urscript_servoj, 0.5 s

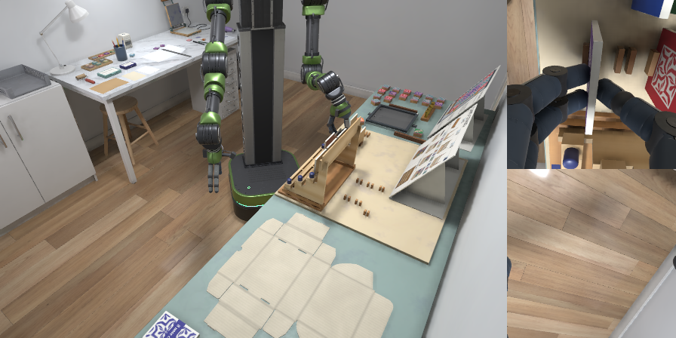R joints 10 54 21 2 -104 3, 691 -326 42, 19 -3 -98, 96 -22 19, 126, tips 0 -75 146, 12 74 147, -12 74 147. L joints -6 5 108 -30 -85 -134, 533 231 98, 1 0 -100, 70 71 0, 1, tips 0 10 145, 12 -8 146, -12 -8 147. Torso joints 603. Base. Camera 1759 -322 914, -78 11 -61, 16 99 -3
servoj([0.1762, 0.9352, 0.3697, 0.0332, -1.8090, 0.0466]) # right
rq_move(0) # right
set_thumb([0.000, -0.075, 0.146]) # right
set_index([0.012, 0.074, 0.147]) # right
set_middle([-0.012, 0.074, 0.147]) # right
servoj([-0.0993, 0.0880, 1.8804, -0.5247, -1.4865, -2.3357]) # left
rq_move(252) # left
set_thumb([0.000, 0.010, 0.145]) # left
set_index([0.012, -0.008, 0.146]) # left
set_middle([-0.012, -0.008, 0.147]) # left
set_torso([0.603])
set_base([0.000, 0.000, 0.0000])

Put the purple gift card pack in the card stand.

servoj([0.1765, 0.9366, 0.3669, 0.0333, -1.8075, 0.0463]) # right
servoj([-0.2281, 0.2244, 2.0241, -0.6384, -1.7274, -2.3927]) # left
rq_move(255) # left
set_thumb([0.000, 0.002, 0.141]) # left
set_index([0.012, -0.002, 0.144]) # left
set_middle([-0.012, -0.001, 0.144]) # left
set_base([0.000, 0.000, 0.0003])
